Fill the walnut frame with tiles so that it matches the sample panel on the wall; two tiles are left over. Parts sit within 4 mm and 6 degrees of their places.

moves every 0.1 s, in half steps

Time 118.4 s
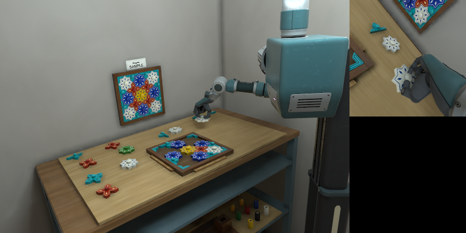C519 R529627592500600501420499560009t518531606i518563608m506545563r490542556l478542551e626583547

R456500405497508499500
R456500405498508501500
R456500405500508500500
R457502407500508500500
R460506417500508500500
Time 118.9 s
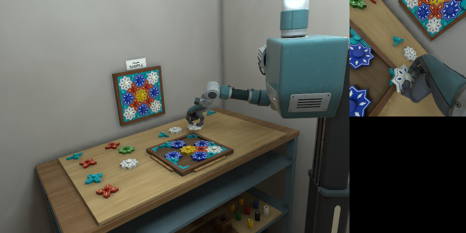C519 R517628567500600500425500566009t517531606i518563608m506545563r490542556l478542551e618592544

R466510430500508500500
R478514450500508500500
R487518470498506501500
R496512486
hold
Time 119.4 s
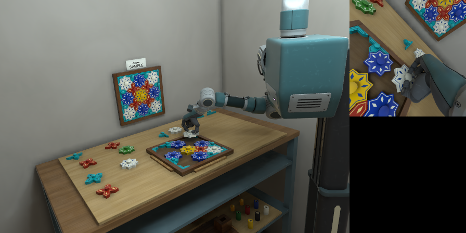C519 R511631555500600500429500571009t517531606i518563608m506545563r490542556l478542551e611598539

R501500497500500500500
hold
R501498497
hold
hold
R503498498
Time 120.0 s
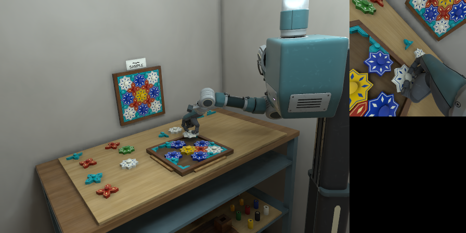C519 R511631555500600500429500571009t517531606i518563608m506545563r490542556l478542551e611598539

hold
R502498499
hold
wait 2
R502506496504500502500
R502514496506498506500
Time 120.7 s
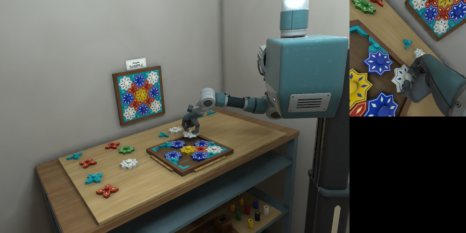C519 R511632556499600500429499571009t517531606i518563608m506545563r490542556l478542551e611599539

R502516496
R502512499
R502512499
R502512499
R501514497i502492495r499501500
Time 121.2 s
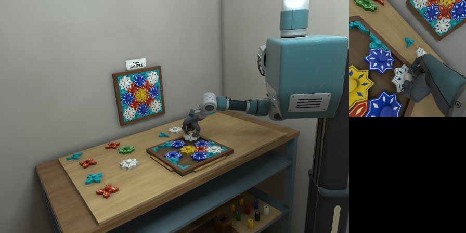C519 R511636556497600502429497570009t517531606i518563608m506545563r490542556l478542551e613599537

R501514497
R501512497
R502508499
R502504499
hold
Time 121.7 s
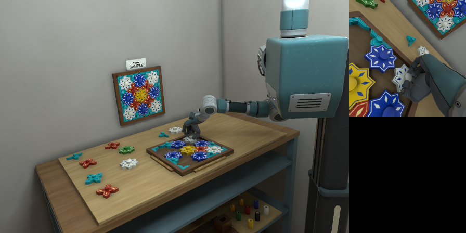C519 R511639556497600502429497570009t518531606i518563608m506545563r489543556l478542551e614600536

hold
Rt500505498i501494497
Rt500502499i500498499
Rt500499500i500501500
R501494497t500498500i500501500
R501480497t500497500i500501500
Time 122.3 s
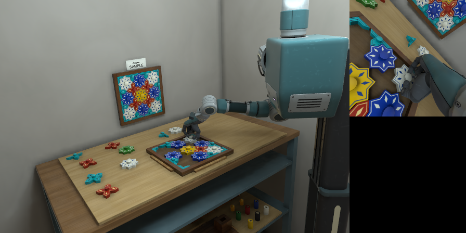C519 R511639556497600502429497570011t518529607i518564608m506545563r489543556l478542551e614600536

R502466499t500497500i500502499
R504464507500504500500i500503500m500499502r500499502l500499501
R509466520500508500500t500501500i500501500m500499506r500498503l500499504
R518472547500512500500t500501500m500498507r501497504l500499503
R527480570500516500500i499499500m500499507r500499506l501499505e513480518
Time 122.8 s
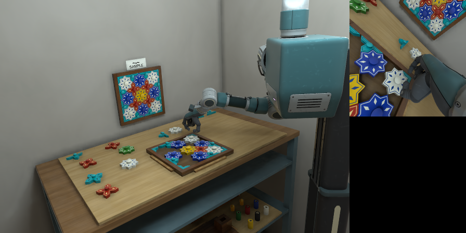C519 R513631561497600502432497574013t518528607i518566608m506544568r490541559l478540554e614598539

R534488589500518500500m500500505e516478519
R537494599500520500500m500500504r500500504l500500503e514480515
R539496602500520500500l500500502
R539498602500520500500m500500501r500500502
R539498602500520500500
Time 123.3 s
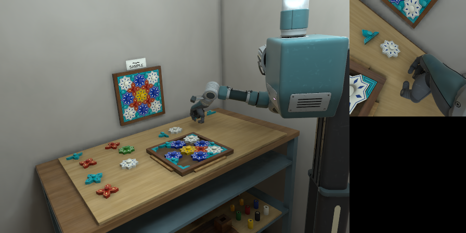C519 R523629588498600501447498585012t518528607i517566608m506543574r490540565l478540558e617593543

R539496602500520500500l501500501
R537496603500518500500e492480526
R537498603500518500500l500499501e487478529
R539498602502520499500e482478529
R539496602502520499500
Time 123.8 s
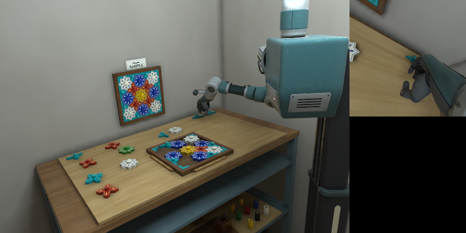C519 R533630617498600500463499593012t518528607i517566608m506543574r490540566l478539560e614588549

R537496603502520499500
R537496603500520500500
R537498603500520500500
R538500601502520499500
R537508594502520499500
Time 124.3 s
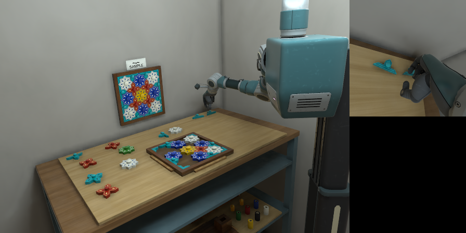C519 R543630643499600500479500598012t518528607i517566608m506543574r490540566l478539560e604581558

R532516583502518499500
R524526558502516499500
R514530531502514499500
R506522510502508499500
hold
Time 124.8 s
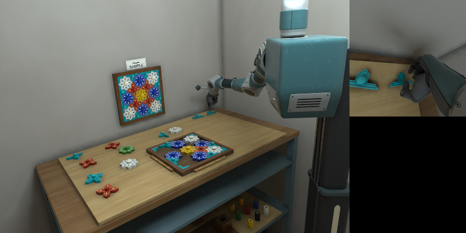C519 R549636660500600499493501600012t518528607i517566608m506543574r490540566l478539560e592576563

hold
hold
hold
hold
R501496495
R502496492
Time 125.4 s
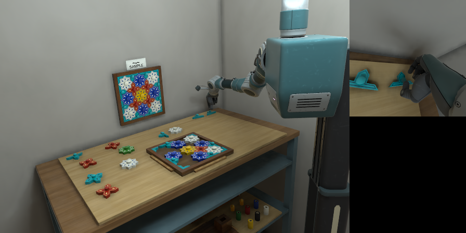C519 R549636660500600500493500600012t518528607i517566608m506543574r490540566l478539560e592576562

hold
hold
hold
R500504493
R501510490
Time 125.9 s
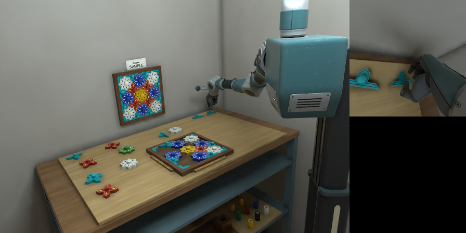C519 R549637659500600500493500600012t518528607i517566608m506543574r490540566l478539560e592576562

R503516489
R503516494t500503500i500497500
R501514495t500502499i500498499l501500499
R501512495t500505498i501496498m500500498r500500498l501501498
Rt500499500i500499500m500501500r500499500l501500500
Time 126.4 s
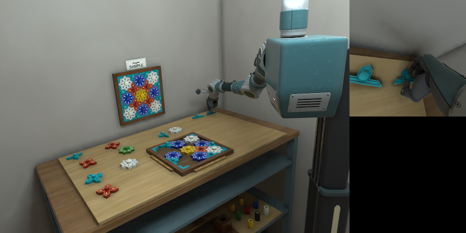C519 R549642658500600500493500600007t518531605i518563606m506543573r490540565l479539559e591578561

R502500496t500501500i500498500r500500499l501500500
Rt500503499i500496499m500500498r500501498l500500498
Rt500505498i501495498m500500497r500500497l500500497
Rt500503501i500497501m500500501r500500502l500500501
Rt500500501i500500501r500500502
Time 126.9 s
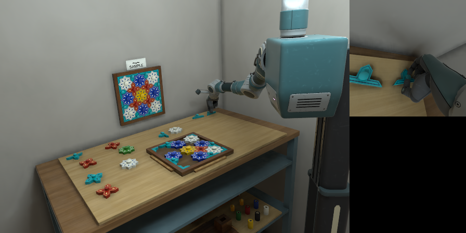C519 R549642658500600500493500600005t517533606i518560607m507544572r490540565l479539558e591578561

Rt500503499i500498499m499500500r500501500l500501500
Rt501506497i501495497m500500497r500500497l500500497
Rr500500497l501500497
R501490495t501506498i501493498m500500497r500500497l501501498
R501476495m500500497r500500497l501501498
R501464495500496500500i501493497m500500497l500500498
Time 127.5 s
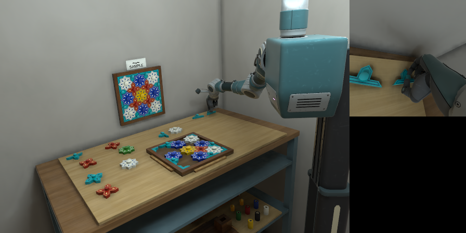C519 R549640658500600500493500600004t518533606i518560608m506544569r490541561l479540555e592578561

R501460490500490500500t500507497m500500497r500500497l500500498
R497458476500480500500
R491456457500470500500m500500497r500501497l500501498
R486462432500464500500e564506486
R481474409500462500500
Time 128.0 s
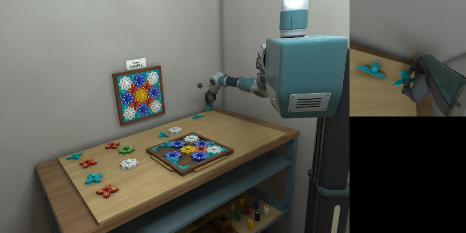C519 R547629650500600501473499596004t517534606i518560608m506544564r490541557l479541552e604578560

R478486395500462500500t501507497m500501499r499501499l500501499
R476496391498462501500
R475500394497462499500
R475502394497462499500
R475502394498460501500e539506475
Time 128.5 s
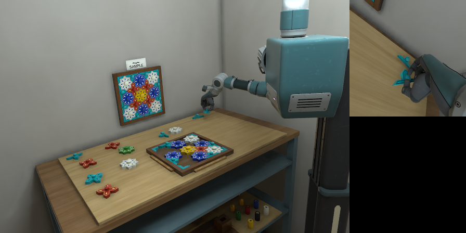C519 R540627623500600501441500581004t517534606i518560608m506545563r490542556l478542551e619584550

R477502393498460501500e536502479
R476500391497462499500e531502482
R474500392497462499500e525502483
R472502393498462501500e521500485
R473504395498462501500
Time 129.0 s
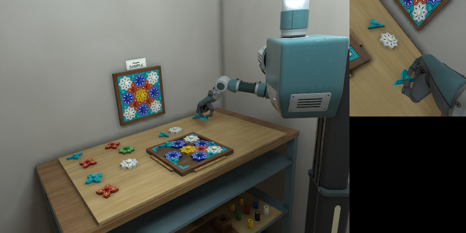C519 R534627598500600501419500558004t517534606i518560608m506545563r490542556l478542551e628584545

R475502394497462499500
R475502394499462498500
R475502394500462500500
R475502394498462501500
R476504400498462501500
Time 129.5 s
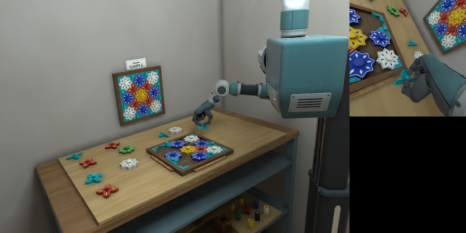C519 R527628567500600501403500523004t517534606i518560608m506545563r490542556l478542551e630584544

R479508413498462501500
R484514433497466499500
R489518458497470499500
R494516478500478500500
R498508489
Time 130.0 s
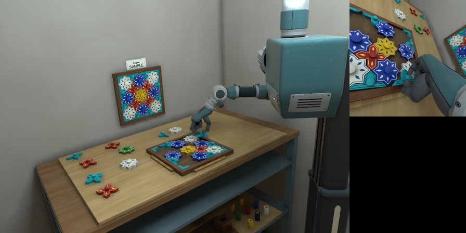C519 R523631552500600500400500495004t517534606i518560608m506545563r490542556l478542551e628582547

hold
R501498497498500501500
hold
hold
R500506500500506504500
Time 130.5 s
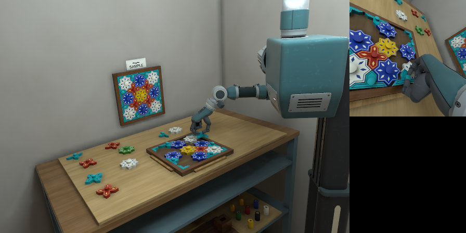C519 R523632551500600500400500493004t517534606i518560608m506545563r490542556l478542551e628581547

R500512500500510507500
R501514497499508505500
R499512498
R499514498
R499514498
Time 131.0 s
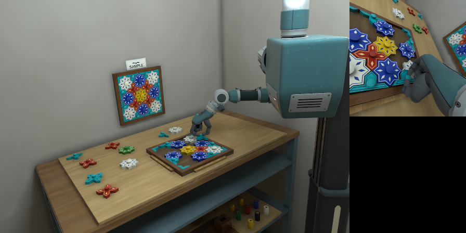C519 R523635551496600499400496498004t517534606i518560608m506545563r490542556l478542551e630584543

R501514497
R502512496
R502512499
R502510499
R499506498
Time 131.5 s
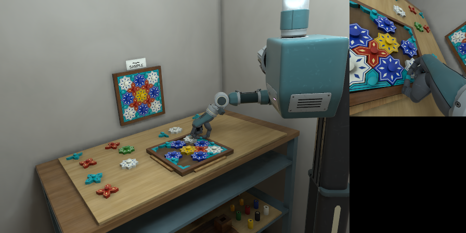C519 R523639551496600499400496498004t517534606i518560608m506545563r490542556l478542551e630585543

hold
R501502497
hold
Rt501505498i501495497r500501500
Rt500502499i500498499
Rt500499500i500501500r500499500
Rt500498500i500501500r500499500
Ri500502500
Ri500501500
R499498498t500497500i500502500
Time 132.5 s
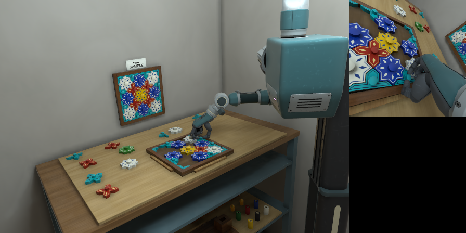C519 R523639551496600499400496498007t517532606i518562608m506545563r490542556l478542551e630586542

R499482498t500498500i499502500m500499502r500500502l500499501
R500468500m500499506r500500504l500498504
R501462509500504500500i500501500r500499503l501497504
R501466522499508498500t500498501i500502500m500500506r500499506l501499505
R501472546499512498500m500500505
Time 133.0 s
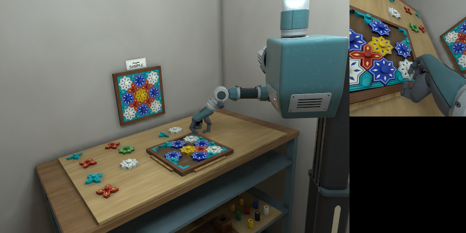C519 R523631555497600499400497502011t517528606i518565608m506543571r490540562l479539556e630583544

R502480571502516499500t500499500m500500504r500500504l500500503
R503488591502518499500r500500502
R504494602500520500500m500500501r500500502l500500502
R504496606500520500500
R503496605502520499500
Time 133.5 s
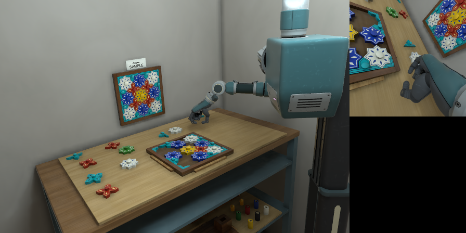C519 R524629582497600499402497520012t517528606i518566608m506543574r490540566l478539560e627581549

R502496606502520499500
R502498606502518499500
R504498606500518500500
R504498606502520499500
R504496606502520499500
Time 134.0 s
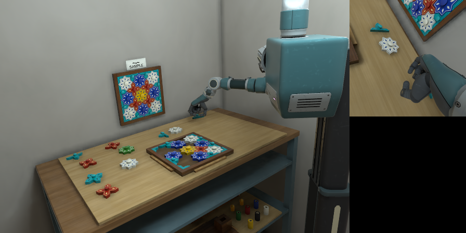C519 R525629611498600500407499537012t517528606i518566608m506543574r490540566l478539560e617577556

R503496605502520499500
R505498604502520499500
R505500604502520499500
R507508598502520499500
R504518586502518499500e418478523
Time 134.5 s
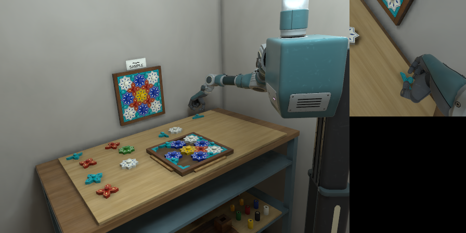C519 R526630637499600499414500552012t517528606i518566608m506543574r490540566l478539560e601572564

R505528560502516499500e428486512
R506528534503514498500
R503520510503508498500
hold
R503500494
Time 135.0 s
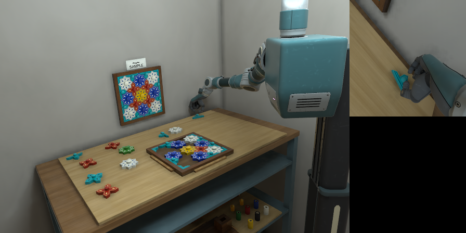C519 R527636647500600500420500559012t517528606i518566608m506543574r490540566l478539560e590571565

hold
hold
R502504492
R505510488499502503500
R506514490
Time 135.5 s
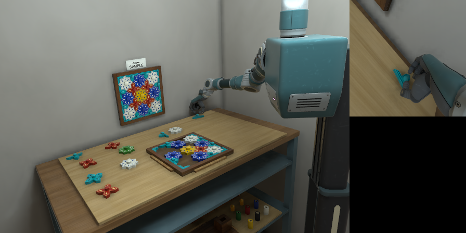C519 R527638646499600500420500560012t517528606i518566608m506543574r490540566l478539560e591572565

R503514494t500503500i500497500
R502514496t500502499i500498499
R501512495t500504499i500496498m500500498r500500498l501500498
R503506494t500499500i500499500m500500501r500499500l501500500
Rt500501500i500498500m500501500r500500499l501500500
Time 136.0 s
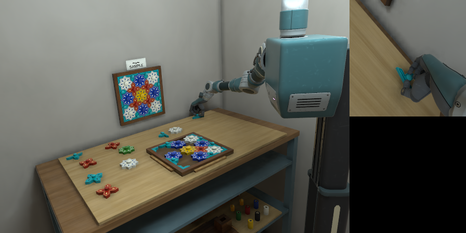C519 R527642646499600500420500560008t517530606i518563607m506543573r490540566l479539559e589573564

Rt500500501i500500501m500500501r500500501l500500501
Rt500501500i500499500
Rt501503499i501496499m500500498r500501498l500500498
Rt500504500i500495500m500500501r500501500l500499500
Rt500504501r500500501l500500501
Rt500501500i500499500m500500501r500500501l500500501
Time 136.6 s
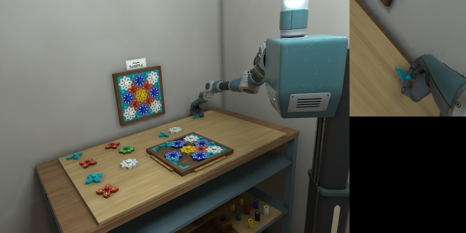C519 R527642646499600500420500560004t518533607i518560608m507543574r490540566l479539560e589573564

Rt501503498i501497498m500500498r500500498l500501498
Rt500506496i501494496m500500497r500500497l501500497
Rt500506497m500500497r500500497l501501497
Rt500507497i501493497m500500497r500500497l501501498
R504484495t500506498i501494498m500500497r500500497l501500498
R503470494t500504499i501496499m500500497r500500497l500500498
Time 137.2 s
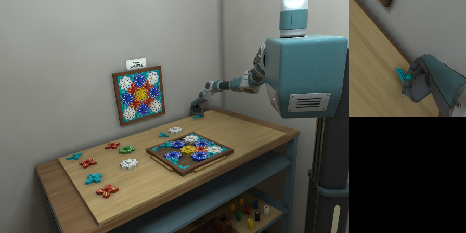C519 R527640646499600500420500560004t517533606i518560608m507543569r490541561l479540555e589573564

R502460492t500503499m500500497r500500497l500500498
R501458486500498500500i500497498m500500497r500501498
R499454466500496500500i500497498m500501498l500501499
R497454439500494500500
R494464411499494498500i501496498
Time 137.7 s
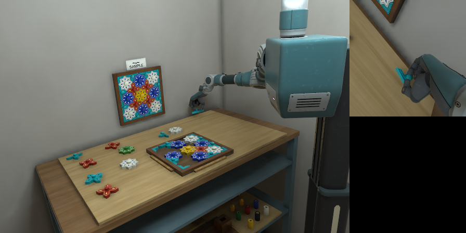C519 R526629637499600500418499558004t517533606i518560608m507544565r490541559l479541553e601569565

R493480393499494498500t501504498m500500499r499501499l500500499
R491494387t501505498i501495497
R492498387500496500500i501494497m500501498r500501498l500501499
R492500387498494501500t500506497l500501499
R492502387497494499500t500507497i501493496
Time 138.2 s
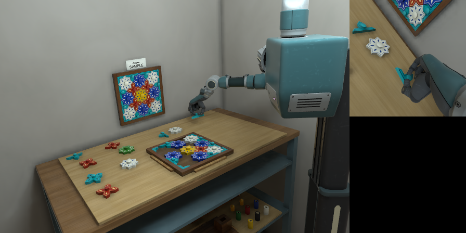C519 R523628608499600500416499554005t518534606i518560608m507545563r490542557l478542552e617572559

R490500388499494498500r500501499
R490500388500494500500t501507497e523516480
R493500388500494500500
R493500388500494500500
R491502389497494499500
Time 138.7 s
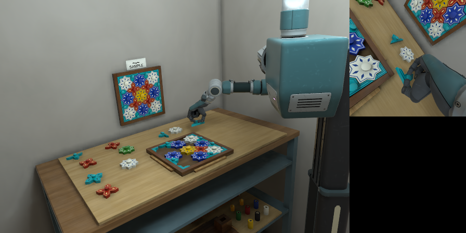C519 R521628578500600501413499549005t518534606i518560608m507545563r490543556l478542551e624578552

R489500390497494499500
R489500390500496500500
R491500389500496500500
R491500389500494500500
R491500389500494500500
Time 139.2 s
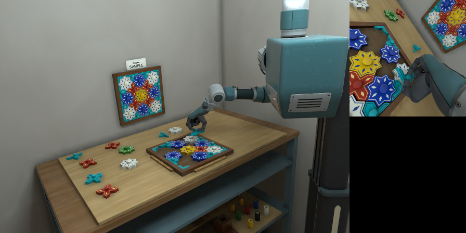C519 R518628548500600501411499545005t518534606i518560608m507545563r490543556l478542551e623586547

R491500389499494498500
R491500389
R489500390500496500500
R489500390500494500500
R491502389498494501500
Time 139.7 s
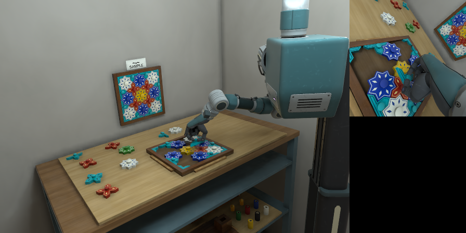C519 R514628518500600501409500541005t518534606i518560608m507545563r490543556l478542551e614597539

R490504392498494501500
R492506403499494498500
R494510418499494498500
R494516443e483518475
R498520464500496500500t500506498i501494497m500500499
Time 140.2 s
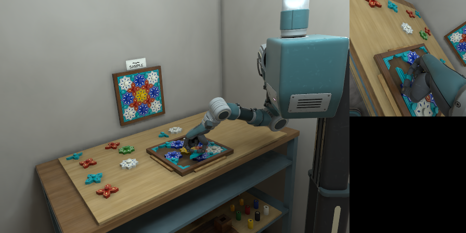C519 R512631497500600500407500537005t518534606i518560608m507545563r490543556l478542551e605608527

R500514484t500504499i501496498
Rt500503499m500499501r500499501
Rm500499502l501499501
Rm500499503r500499502
Rl501499501
hold
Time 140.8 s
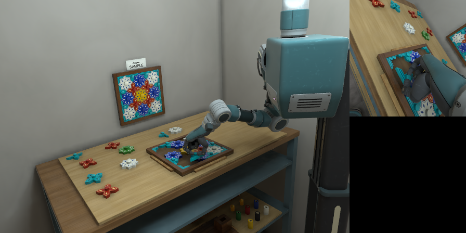C519 R512632496500600500407500536004t518533606i518560608m507544566r490542558l479541552e605608527

R502500499
R501500502
hold
R502500499
hold
hold
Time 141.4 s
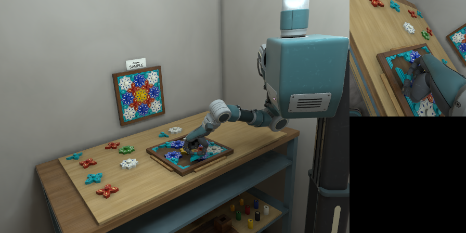C519 R512632496500600500407500536004t518533606i518560608m507544566r490542558l479541553e605608527

R501504495502504499500
R503510494501508497500
R503512494501506497500
R501512497
R502514499
